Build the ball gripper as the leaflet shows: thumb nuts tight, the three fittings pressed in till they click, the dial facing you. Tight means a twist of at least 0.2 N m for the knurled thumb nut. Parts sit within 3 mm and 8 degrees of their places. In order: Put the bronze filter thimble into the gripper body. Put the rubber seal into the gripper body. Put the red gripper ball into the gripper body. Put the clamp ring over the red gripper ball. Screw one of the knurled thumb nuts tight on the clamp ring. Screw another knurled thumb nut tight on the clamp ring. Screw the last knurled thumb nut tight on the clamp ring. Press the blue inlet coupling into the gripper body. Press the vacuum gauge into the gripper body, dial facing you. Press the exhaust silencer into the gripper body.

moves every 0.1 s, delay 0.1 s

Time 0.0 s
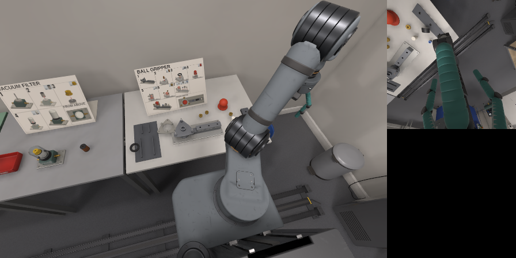C559 R598656368500600500597500523128e563552333

hold
R500502500
R500509500e500509500
R500517500e500518500
R500523500e500522500
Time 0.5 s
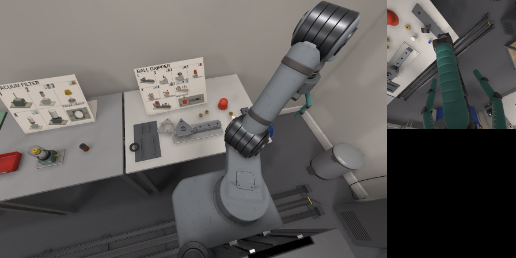C559 R598656368500600500597500523128e563551333

R500526500e501522502
R500524500e501521501
R500521500e500520500
R500518500e499519499
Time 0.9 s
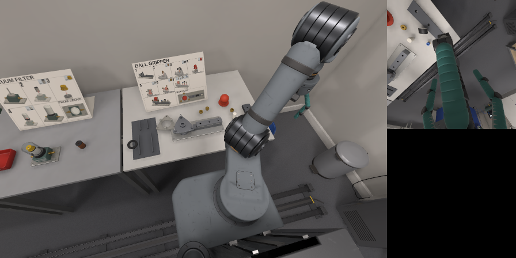C559 R598658368500600500597500523128e564553333

R500517500e499519499
R500513500e498518498
hold
hold
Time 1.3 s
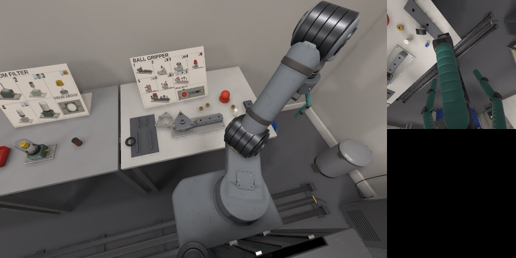C559 R598656368500600500597500523128e563552333

hold
hold
hold
R500512502500501500460
R500525504500502500460
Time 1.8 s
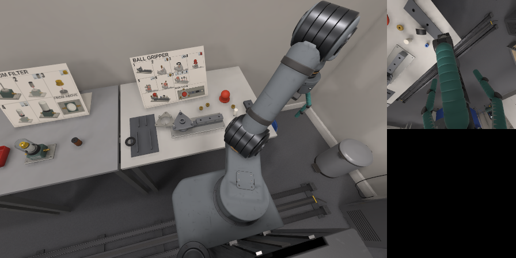C559 R599656369500600500597500523128e564553334

R500537506500503500460
R500545508500504500460
R501549508500504499460
R501550508501505499460
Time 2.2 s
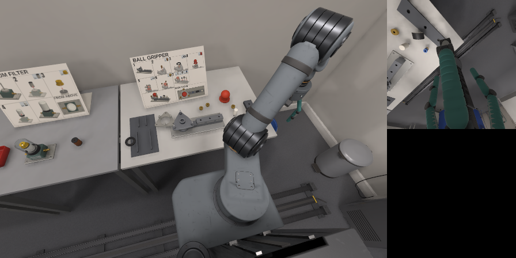C559 R598674371499600499598501518102e570562342

R500549508501505499460
R500546508501504499460
R501537506501503499460
R501526504
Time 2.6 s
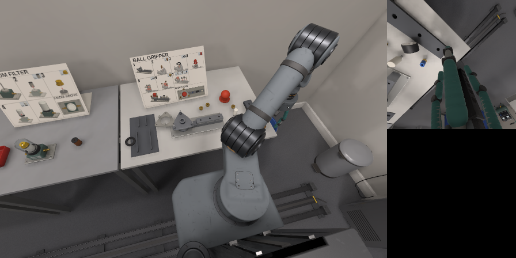C559 R599695374500600499599500511066e576574351

R500513502
hold
hold
hold
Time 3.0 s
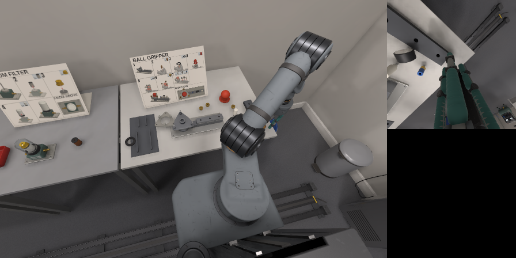C559 R599700375500600500599500510040e577577352

R501504501500495500500
R502508501500490500500
R502513501500491500500
R501516501500494500500
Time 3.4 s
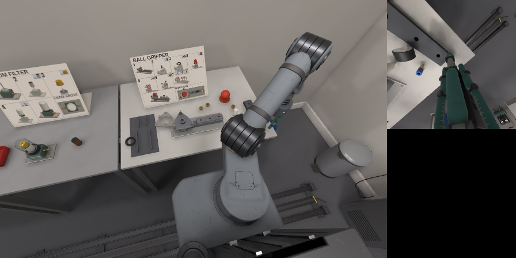C559 R599703376500600500598500520040e578579353

R500515500
R500512500
R500508499
R500507499500500501473
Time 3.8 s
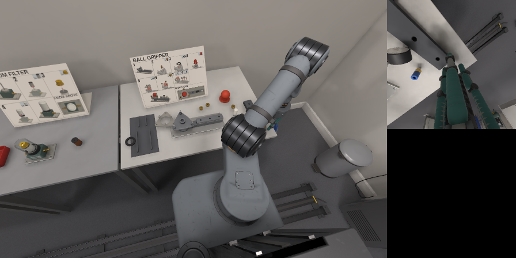C559 R600706377501600501597499523040e580582355

hold
hold
hold
hold
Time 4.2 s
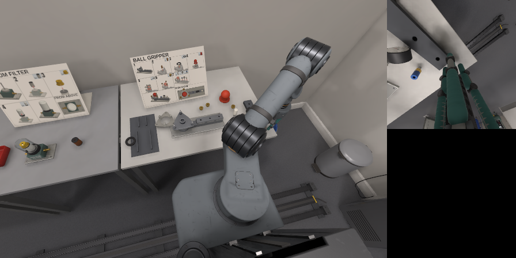C559 R600706377500600502597499524032e580582354

hold
R500507499498502500500
hold
R500504499
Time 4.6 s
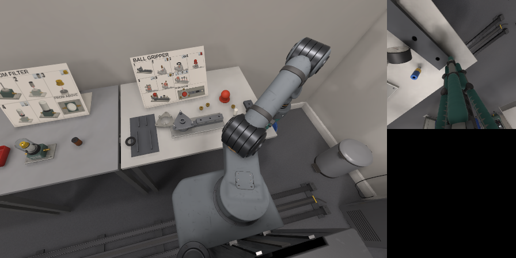C559 R600706377500600502597499523017e580582355

R499495499
R496483500
R486470501
R475465501
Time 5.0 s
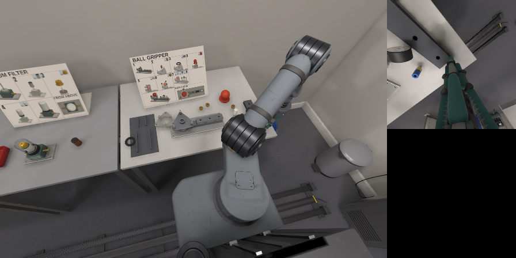C559 R597700376500600500597500522017e576576352

R463470501
R455477501
R450484501
R448489500
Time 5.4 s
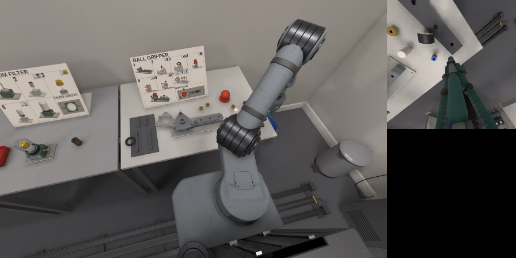C559 R581690376501600501597499522017e560565350

R447492500
R447494501
R447495501
R447495501
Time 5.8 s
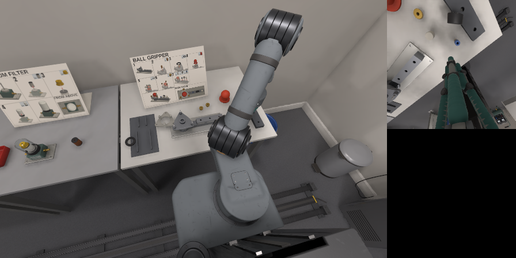C559 R558686376501600500597499522017e543561350

R447494502
R447495501
R448495501
R447495501
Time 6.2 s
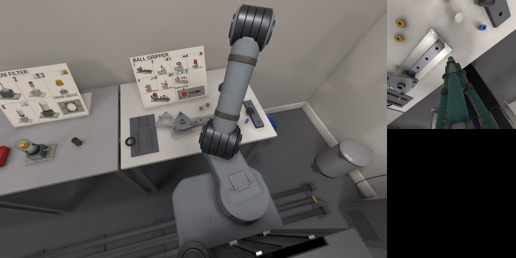C559 R535684377501600500597499522017e526559349

R447495501
R448495501
R447495501
R447495501
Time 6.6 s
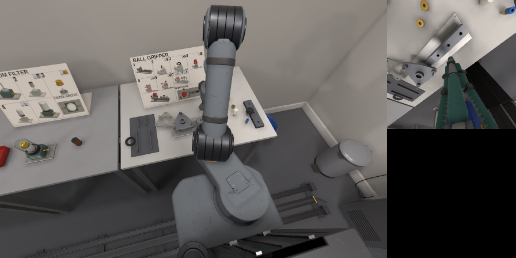C559 R509681377501600500597499522017e509558346

R447498501
R449501501
R456505501
R465510501
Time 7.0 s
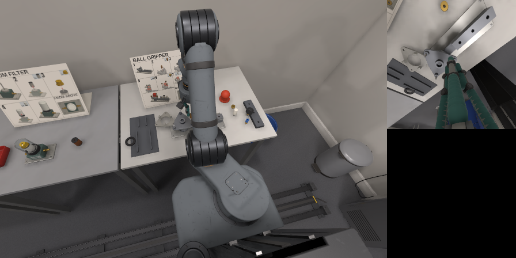C559 R487682377501600500597499522017e495560344

R478514501
R489515500
R496510500
hold
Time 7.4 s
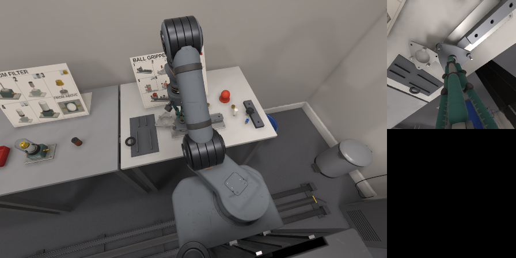C559 R481687377501600500597499522017e490564347

hold
R501498500
R502496500501500500500
R503496497
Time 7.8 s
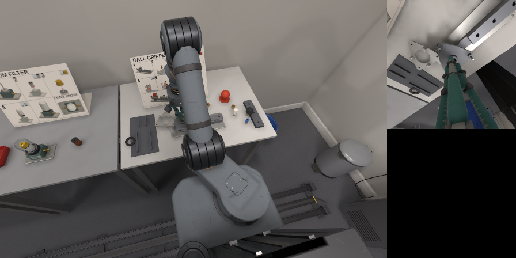C559 R481686377500600501597500522017e491563346

R504498495
hold
hold
R500500500
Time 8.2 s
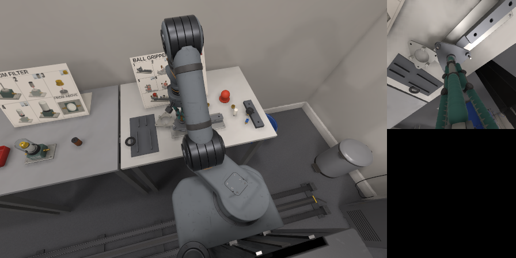C559 R482686376500600501597500522017e491562345

hold
hold
R500502499
R500503499
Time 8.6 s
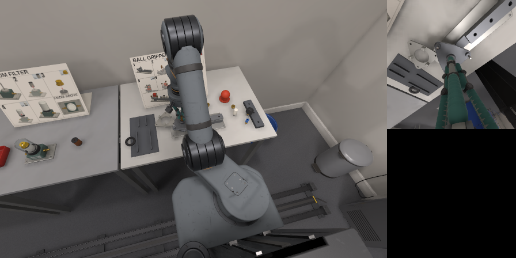C559 R482686376500600501597500522017e491563345

R500504499
R500505499
R500505500
R500505500
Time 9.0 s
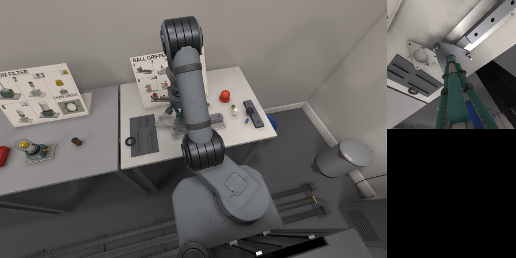C559 R482688376500600501597500522017e490564346

R500505500
R500504500
R500504500
R500504499
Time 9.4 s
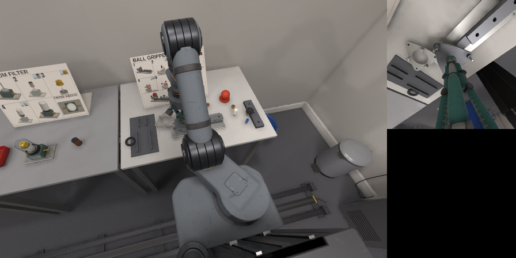C559 R482690376500600501597500522017e490565347

R500503499
hold
hold
R500501500499500500513
hold
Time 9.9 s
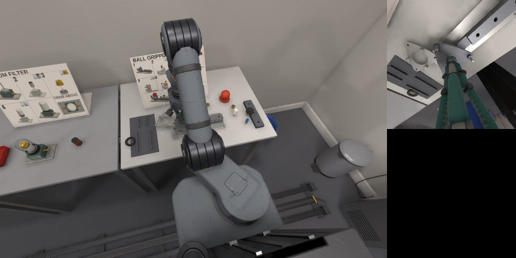C559 R482690376500600501597500522017e490565348

hold
R500500500
hold
hold
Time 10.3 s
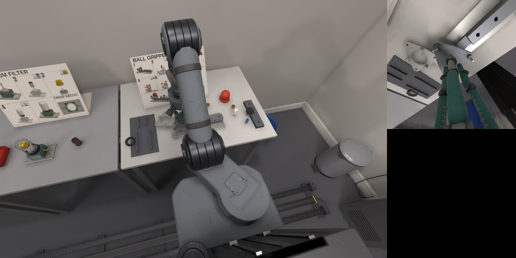C559 R482691376500600501597500522030e490566348

R500494500
R498484500
R492477497
R482476494
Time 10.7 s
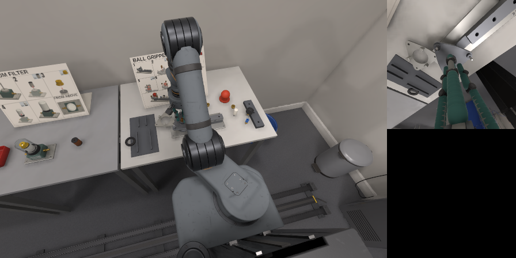C559 R481686376500600501597500522030e490562344

R470483491500500500540
R458494488500500500540
R452505485500500500540
R450513484500500500539
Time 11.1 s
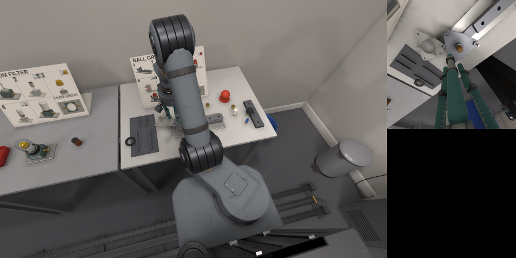C559 R464681370500600501597500522045e480561337

R451517485
R452519486
R453520485
R453519485
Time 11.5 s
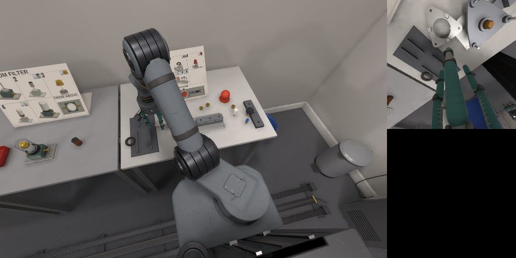C559 R445688364501600501598499522076e464569335

R453519485500499501500
R452519485
R453519486500500501500
R455519486
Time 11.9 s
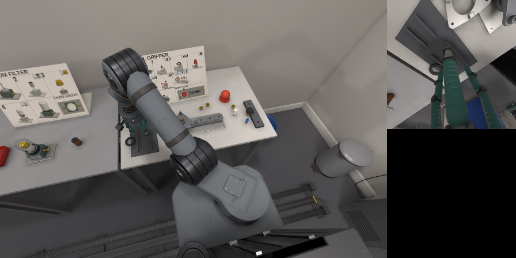C559 R424696358501600500597499523076e451580331

R462517489
R474513492
R486508497
hold
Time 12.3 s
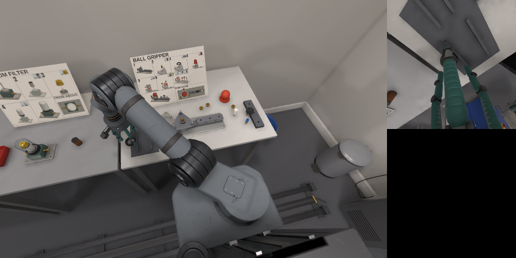C559 R410703353501600500597499522076e443589328

R499500500
hold
R500500500
R500504500
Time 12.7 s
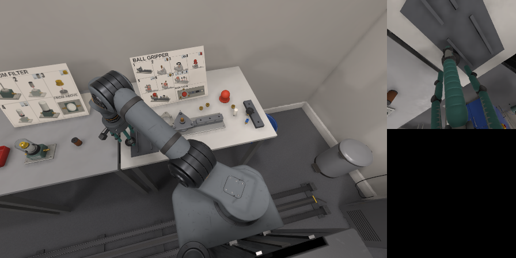C559 R410703353500600500597500523076e443589328

R500511499
R499515499
R499515500
R499510500
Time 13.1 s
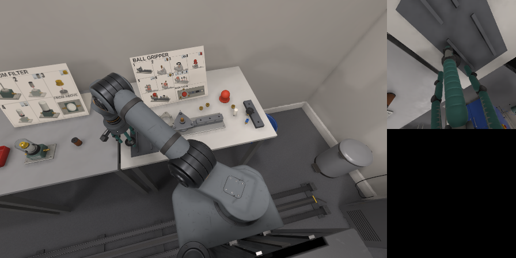C559 R409708353500600500597500523076e442593328

R500505500
hold
hold
R500499500500500500474
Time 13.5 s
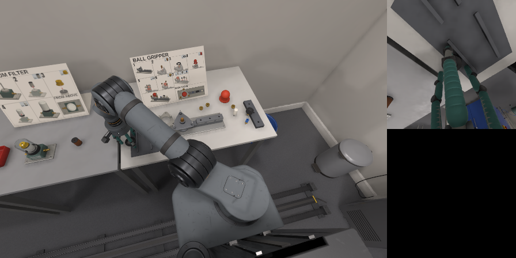C559 R409710353500600500597500523076e442594329

hold
R500500500
hold
hold
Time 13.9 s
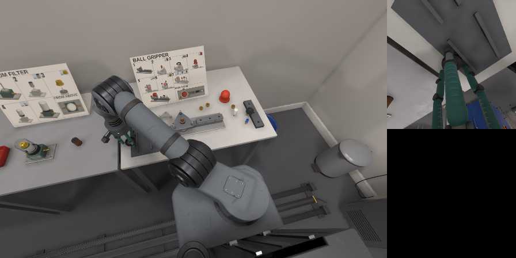C559 R409710353500600500597500523057e442594329

hold
hold
hold
R501495500
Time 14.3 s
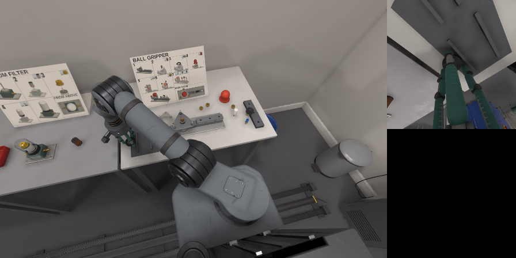C559 R409710353500600500597500523053e442594329

R503485501
R510474503
R520468507
R531468510e522469501
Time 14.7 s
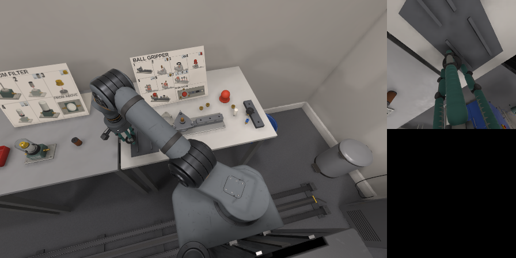C559 R414700354499600501597500523053e446584329

R539471512
R543476512
R546480515
R548483516
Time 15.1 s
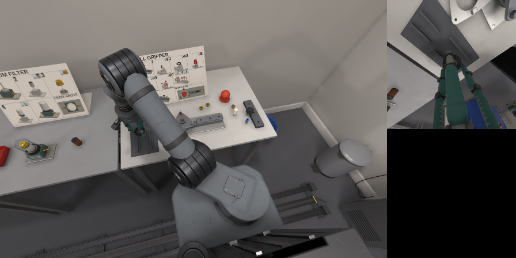C559 R432689360499600501597501523053e459571331

R549485515
R548485515
R547485515
R548487515
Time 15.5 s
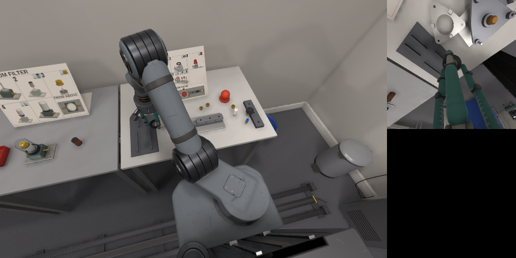C559 R452682367499600501597501523053e473563334

R549488515
R548493515
R546500515
R538510512
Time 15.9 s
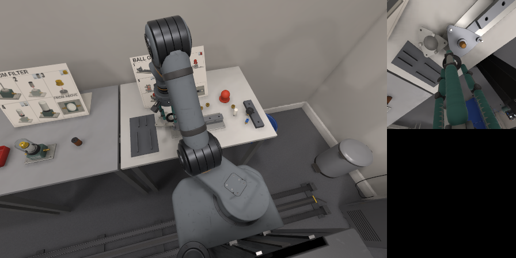C559 R473679373499600500597500523053e486559339

R528519509
R517524505
R507523502
R502516501
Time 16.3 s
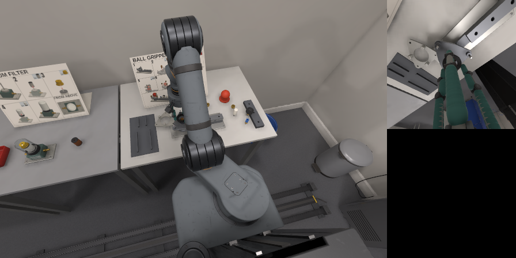C559 R482688376500600500597500523053e490564347

R500507500
hold
hold
R500500500
